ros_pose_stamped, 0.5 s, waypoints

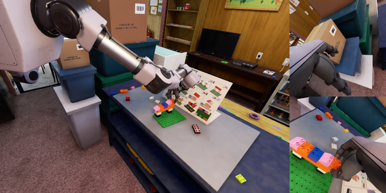R 427 -591 116, -1 0 -100, 73 68 -1, 31, tips 16 22 124, 22 68 125, 5 67 125, -12 43 55, -28 41 50. L 470 275 352, 0 0 -100, -100 0 0, 96, tips 15 12 123, 26 -105 124, 5 -106 125, -16 -106 122, -40 -102 103. Base. Camera -405 -526 642, 84 13 -53, 18 -98 5
right_pose: {position: {x: 0.4267, y: -0.5906, z: 0.1156}, orientation: {x: -0.399, y: -0.917, z: 0.002, w: 0.005}}
right_gripper: {position: 0.0311}
right_thumb: {thumb_x: 0.0159, thumb_y: 0.0217, thumb_z: 0.1238}
right_index: {index_x: 0.0224, index_y: 0.0681, index_z: 0.1252}
right_middle: {middle_x: 0.0050, middle_y: 0.0675, middle_z: 0.1254}
right_ring: {ring_x: -0.0118, ring_y: 0.0432, ring_z: 0.0554}
right_little: {little_x: -0.0278, little_y: 0.0405, little_z: 0.0503}
left_pose: {position: {x: 0.4698, y: 0.2750, z: 0.3524}, orientation: {x: -0.707, y: 0.707, z: 0.000, w: 0.000}}
left_gripper: {position: 0.0960}
left_thumb: {thumb_x: 0.0150, thumb_y: 0.0120, thumb_z: 0.1231}
left_index: {index_x: 0.0259, index_y: -0.1054, index_z: 0.1244}
left_middle: {middle_x: 0.0050, middle_y: -0.1062, middle_z: 0.1253}
left_ring: {ring_x: -0.0161, ring_y: -0.1063, ring_z: 0.1217}
left_little: {little_x: -0.0397, little_y: -0.1020, little_z: 0.1032}
base: {forward: 0.0000, left: 0.0000, turn_left: 0.000}

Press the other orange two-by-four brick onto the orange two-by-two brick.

right_pose: {position: {x: 0.4478, y: -0.5379, z: 0.1507}, orientation: {x: -0.414, y: -0.910, z: 0.003, w: 0.005}}
right_gripper: {position: 0.0588}
right_thumb: {thumb_x: 0.0147, thumb_y: 0.0102, thumb_z: 0.1240}
right_index: {index_x: 0.0238, index_y: 0.0833, index_z: 0.1252}
right_middle: {middle_x: 0.0050, middle_y: 0.0832, middle_z: 0.1254}
right_ring: {ring_x: -0.0116, ring_y: 0.0407, ring_z: 0.0650}
right_little: {little_x: -0.0271, little_y: 0.0377, little_z: 0.0581}
left_pose: {position: {x: 0.4698, y: 0.2749, z: 0.3523}, orientation: {x: -0.707, y: 0.707, z: 0.000, w: 0.000}}
